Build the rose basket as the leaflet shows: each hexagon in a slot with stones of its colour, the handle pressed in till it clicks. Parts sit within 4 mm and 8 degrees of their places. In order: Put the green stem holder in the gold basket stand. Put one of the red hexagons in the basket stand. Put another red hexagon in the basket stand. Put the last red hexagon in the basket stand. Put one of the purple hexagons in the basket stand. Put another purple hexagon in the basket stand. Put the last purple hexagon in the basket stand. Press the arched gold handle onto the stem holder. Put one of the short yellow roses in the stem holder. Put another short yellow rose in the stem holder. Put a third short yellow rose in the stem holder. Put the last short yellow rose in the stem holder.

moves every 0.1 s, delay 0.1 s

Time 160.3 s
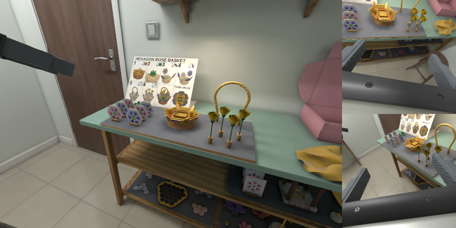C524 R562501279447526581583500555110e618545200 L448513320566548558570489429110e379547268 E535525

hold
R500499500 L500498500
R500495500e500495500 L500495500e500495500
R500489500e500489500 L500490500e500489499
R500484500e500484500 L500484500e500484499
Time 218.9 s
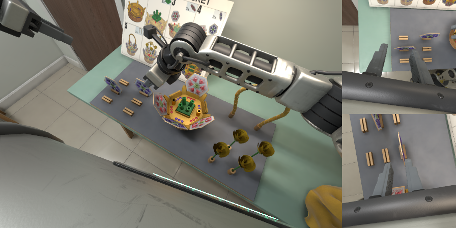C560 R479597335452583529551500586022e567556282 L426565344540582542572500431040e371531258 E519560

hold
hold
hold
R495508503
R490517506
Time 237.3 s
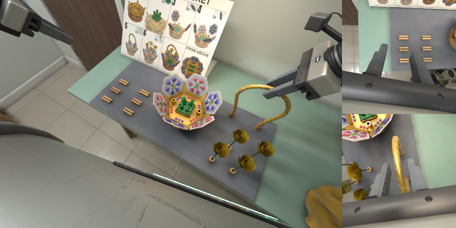C560 R559581311461589523552500586030e619543238 L426565344540582541572499431040e371537259 E519560

hold
hold
R500500500500500500470
hold
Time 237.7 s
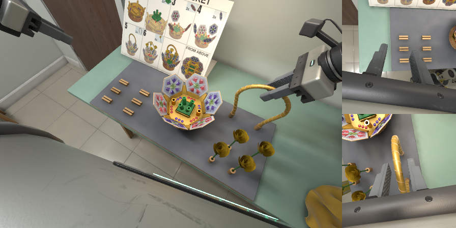C560 R558582311461589524552500586022e619543238 L426565344540582541572499431040e371537259 E519560

hold
hold
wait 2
R500490500
R500481500
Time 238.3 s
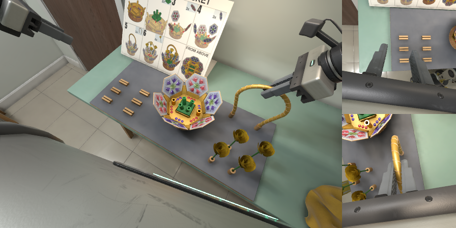C560 R558581311461589523552500586010e619543239 L426565344540582541572499431040e371537259 E519560

R500477500
R500478500
R500477501
R500476500
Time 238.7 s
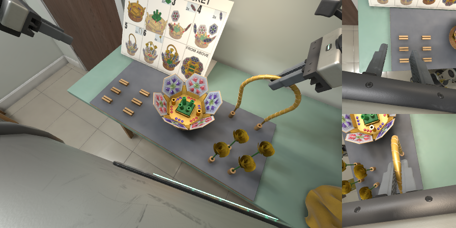C560 R559571311461589524552500586010e619539240 L426565344540582541572499431040e371537259 E519560

R500477500
R499476500
R495474501500499500500
R489472502
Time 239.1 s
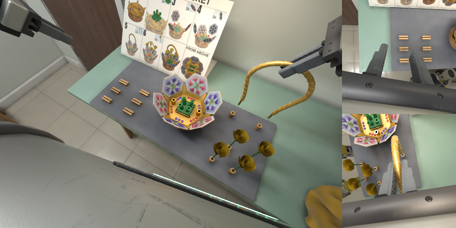C560 R558560311461589523551500586010e619536243 L426565344540582541572499431040e371537259 E519560

R476473504
R462478506500499500500
R453486507
R450494508500499500500
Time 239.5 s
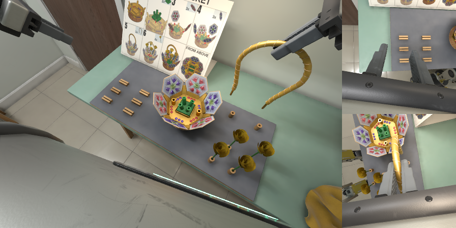C560 R543551314461589523550500587010e613532256 L426565344540582541573499431040e371537259 E519560

R450501508500498501500
R450506508e474496531
R450511508500499500500
R453515507501499500500
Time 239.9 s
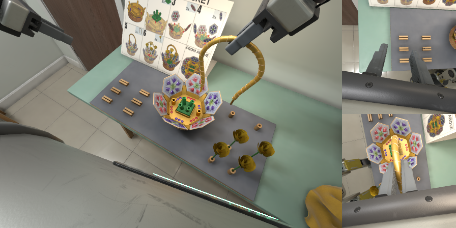C560 R521553317460589521548501588010e601530271 L426565344540582541573500431040e371537259 E519560

R460520506
R468522505500499501500
R480520503
R490516501
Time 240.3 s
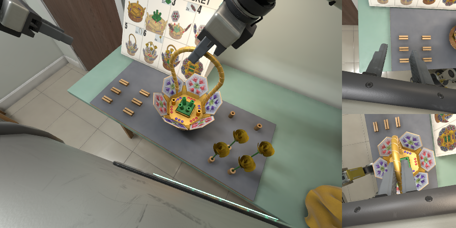C560 R507562319460589521547501588010e592534277 L426565344540582541572499431040e372537259 E519560

R497509501
hold
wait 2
R501501499
R501504499
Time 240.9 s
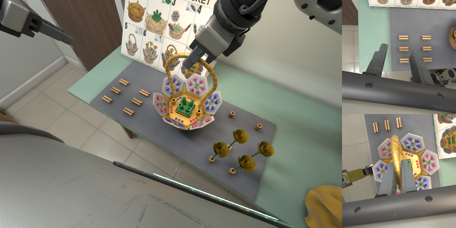C560 R506564319459589521547501588010e591535277 L426565344540582541572499431040e371537259 E519560

R501506500
R501505500
R500505500
R500505500
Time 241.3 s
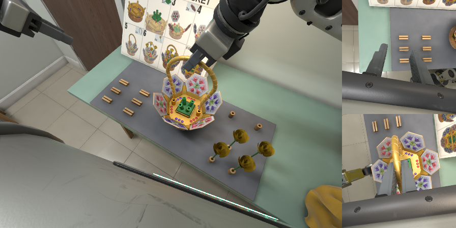C560 R507566319459589521547501588010e592537277 L426565344540582541572499431040e371537259 E519560

R500505500
R500506500
R500506500
R500506500
